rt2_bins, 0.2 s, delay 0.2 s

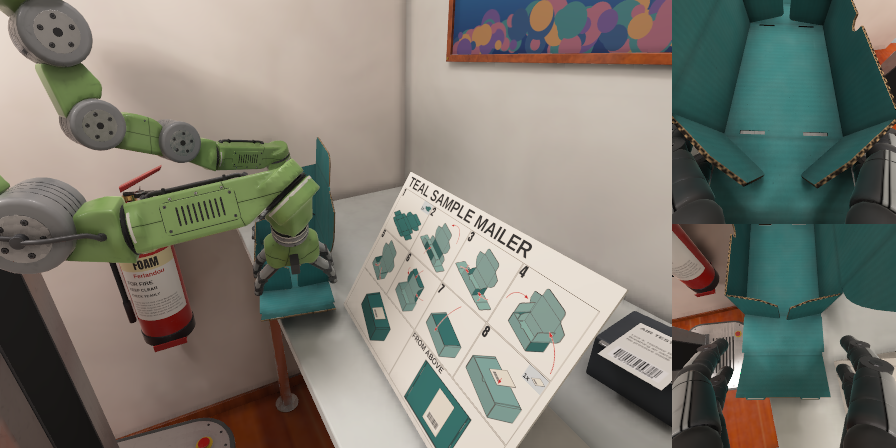R 444 -64 88, 4 50 -86, 100 -8 0, 126, tips 19 -70 147, 18 72 147, -18 72 147, -18 -71 147. L 472 260 19, -6 -68 -73, -100 9 0, 126, tips 18 88 138, 18 -90 135, -18 -86 139, -18 84 140. Base. Camera 375 -710 490, 22 88 -42, 96 -27 -7

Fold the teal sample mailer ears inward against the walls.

0 127 125 127 123 119 151 59 128 131 128 128 123 128 128 122 128 128 133 128 128 128 128 128 128 128 0 128 128 128 128 127 128 128 127 128 128 129 128 128 128 128
